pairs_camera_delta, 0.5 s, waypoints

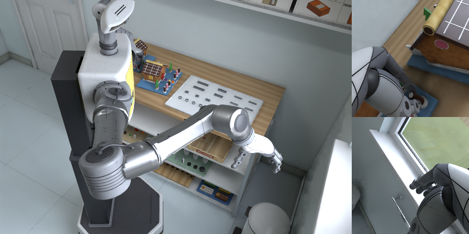R 245 146 975, -4 72 69, 100 1 5, 104, tips 9 -10 133, 25 112 135, 7 113 135, -11 113 131. L -254 -360 2122, -1 71 70, -85 36 -38, 6, tips 16 -33 134, 18 -62 136, 7 -49 68, -11 -47 60. Base. Camera 1265, 4 -72 -69

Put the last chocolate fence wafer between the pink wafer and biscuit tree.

R: position x=+0 y=+0 z=+0 thumb thumb_x=+0 thumb_y=+0 thumb_z=+0 | L: position x=+0 y=+0 z=+0 grip=+14 thumb thumb_x=-1 thumb_y=+8 thumb_z=+0 index index_x=-1 index_y=-13 index_z=+0 middle middle_x=+0 middle_y=+1 middle_z=+8 ring ring_x=+0 ring_y=+2 ring_z=+8 | base forward=+0 left=+0 turn_left=+0.0
